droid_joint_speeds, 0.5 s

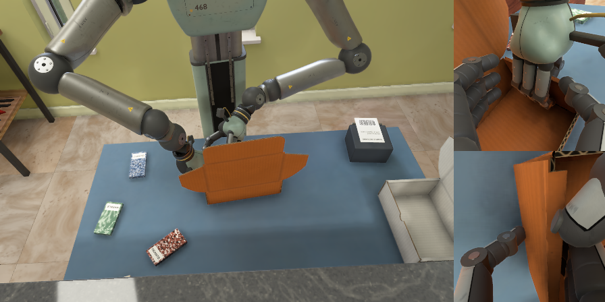R joints 68 43 -100 106 -56 -13 57, 436 -124 23, 0 28 -96, 3 96 28, 5, tips 0 -12 143, 23 10 146, 0 11 146, -23 11 146. L joints 32 35 -98 117 34 -30 101, 418 -87 110, 64 -68 -36, -77 -55 -32, 71, tips 0 46 145, 23 -43 146, 0 -43 146, -23 -43 147. Torso joints 809. Base. Camera 1023 -93 858, -64 5 -77, 15 99 -6

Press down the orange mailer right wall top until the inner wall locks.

[0.00, 0.00, 0.00, 0.00, 0.00, 0.00, 0.00, 1.00, 0.000, 0.000, 0.000, 0.000, 0.000, 0.000, 0.000, 0.000, 0.000, 0.000, 0.000, 0.000, -0.01, -0.01, 0.00, -0.05, 0.00, 0.04, 0.01, 0.38, 0.000, -0.004, 0.000, 0.000, 0.000, 0.000, 0.000, 0.000, 0.000, 0.000, 0.000, 0.000, 0.000, 0.000, 0.000, 0.000]
